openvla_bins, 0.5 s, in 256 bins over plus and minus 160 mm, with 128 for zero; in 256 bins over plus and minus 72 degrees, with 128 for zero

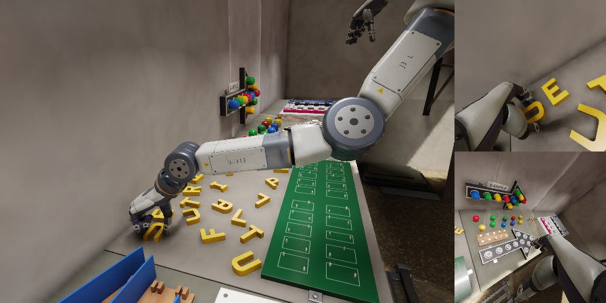R 485 -408 932, 3 94 34, -25 -33 91, 96, tips 15 -12 123, 21 106 124, 4 106 125, -13 107 122, -28 104 102. L -180 194 637, 3 94 35, 97 5 -22, 37, tips 15 -20 125, 24 -72 126, 6 -72 126, -10 -40 66, -21 -39 60. Base. Camera 413, -3 -94 -34

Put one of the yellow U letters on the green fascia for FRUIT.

128 128 128 128 128 128 255 128 128 128 128 128 128 128 128 128 128 128 128 128 128 128 128 129 128 128 128 128 51 130 113 123 127 134 125 128 134 124 128 128 124 128 127 125 128 128 128
